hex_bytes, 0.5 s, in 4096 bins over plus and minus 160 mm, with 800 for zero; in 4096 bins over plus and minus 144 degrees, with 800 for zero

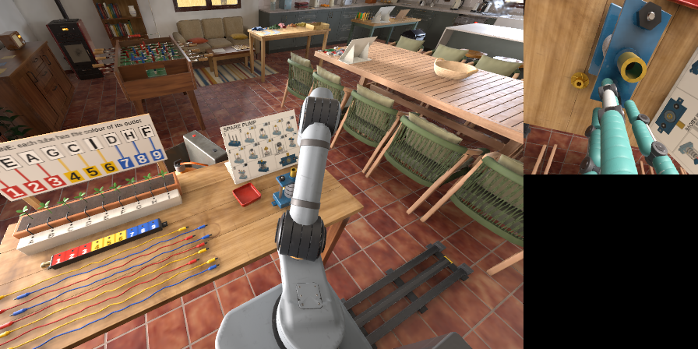R 190 629 675, 0 100 0, -100 0 1, 38. Camera 807, 0 70 71, 100 0 0

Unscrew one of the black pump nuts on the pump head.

7FD8058537FF803800E0C
